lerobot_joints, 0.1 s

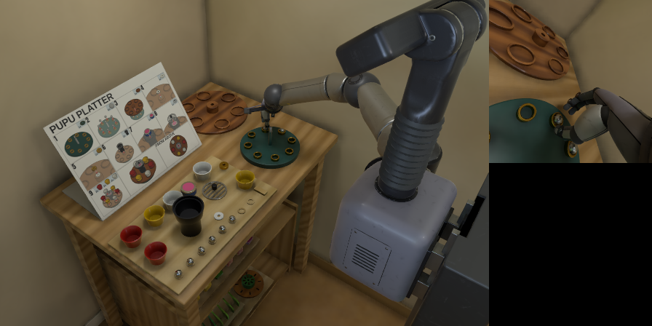R joints 90 50 55 58 68 45 -101, 602 -441 51, 0 0 -100, 65 -76 0, 30, tips 12 18 105, 20 60 105, 5 62 105, -8 34 51. Torso joints 804. Base. Camera -53 555 975, 44 -59 -68, -80 -60 0
{"j1.pos": 90.1, "j2.pos": 50.2, "j3.pos": 55.3, "j4.pos": 58.0, "j5.pos": 68.0, "j6.pos": 45.0, "j7.pos": -101.3, "grip.pos": 37, "thumb_x.pos": 12.0, "thumb_y.pos": 18.4, "thumb_z.pos": 104.6, "index_x.pos": 20.2, "index_y.pos": 59.7, "index_z.pos": 105.4, "middle_x.pos": 4.9, "middle_y.pos": 62.0, "middle_z.pos": 105.4, "ring_x.pos": -8.2, "ring_y.pos": 34.0, "ring_z.pos": 51.1, "t1.pos": 804.0, "forward.pos": 0.0, "left.pos": 0.0, "turn_left.pos": 0.0}

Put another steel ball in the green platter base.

{"j1.pos": 98.0, "j2.pos": 55.1, "j3.pos": 56.4, "j4.pos": 69.4, "j5.pos": 64.6, "j6.pos": 53.4, "j7.pos": -99.5, "grip.pos": 37, "thumb_x.pos": 12.9, "thumb_y.pos": 18.0, "thumb_z.pos": 104.4, "index_x.pos": 20.2, "index_y.pos": 60.2, "index_z.pos": 105.5, "middle_x.pos": 4.9, "middle_y.pos": 61.6, "middle_z.pos": 105.0, "ring_x.pos": -8.2, "ring_y.pos": 34.0, "ring_z.pos": 54.4, "t1.pos": 802.5, "forward.pos": 0.0, "left.pos": -0.1, "turn_left.pos": 0.0}
